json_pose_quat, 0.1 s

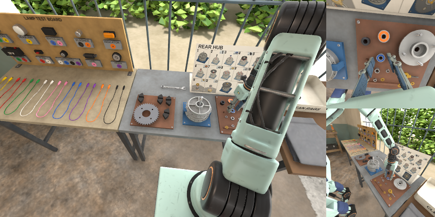R 509 -222 33, 0 1 -100, 35 -94 -1, 45. Base. Camera -8 143 710, 57 6 -82, 11 -99 0
{"arm": {"position": [0.509, -0.222, 0.033], "rotation": [0.005, -0.984, -0.179, -0.001], "gripper": 0.045}, "base": [0.000, 0.000, 0.000]}

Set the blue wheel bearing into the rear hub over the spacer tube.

{"arm": {"position": [0.508, -0.222, 0.029], "rotation": [0.004, -0.984, -0.179, -0.002]}}
